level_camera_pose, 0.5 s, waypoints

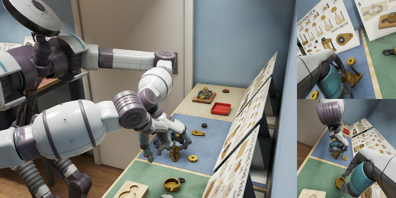R -5 572 837, 2 100 1, 67 -2 74, 11, tips 21 36 153, 23 80 155, 8 55 93. L 76 698 1049, 2 100 0, -100 2 5, 17, tips 25 -32 133, 26 -83 135, 9 -55 79. Camera 726, -2 40 92, 100 5 0
R499643459502600501567498574011t500500500i500500500m500500500 L519675512502600500400502505017t500500500i500500500m500500500

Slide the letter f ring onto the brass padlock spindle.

Rm501500500 L519676512502600500400502505002t501491496i502511496m500501501
